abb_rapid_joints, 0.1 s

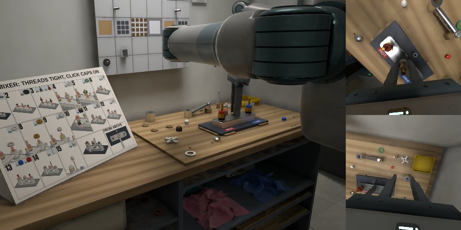R joints 94 33 -80 61 -93 102 -156, 758 -327 209, 0 0 -100, 5 -100 0, 49. L joints 88 -5 -93 74 -91 86 -37, 590 -161 70, 0 0 -100, 89 -45 0, 31. Torso joints 654. Base. Camera -225 639 398, 81 -50 -29, -53 -85 0
T_ROB_R: MoveAbsJ [94.0,33.2,-79.9,60.6,-93.2,102.3,-155.8], vmax, fine, tool0;
T_ROB_R: g_MoveTo 48.6;
T_ROB_L: MoveAbsJ [88.0,-5.5,-93.2,74.3,-91.3,86.5,-36.9], vmax, fine, tool0;
T_ROB_L: g_MoveTo 31.4;
Set_torso [653.8];
Set_base [0.0,0.0,0.0];

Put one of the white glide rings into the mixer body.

T_ROB_L: MoveAbsJ [87.6,-5.6,-93.5,74.2,-91.7,86.1,-36.9], vmax, fine, tool0;
T_ROB_L: g_MoveTo 0.0;
Set_base [0.1,-0.1,0.0];
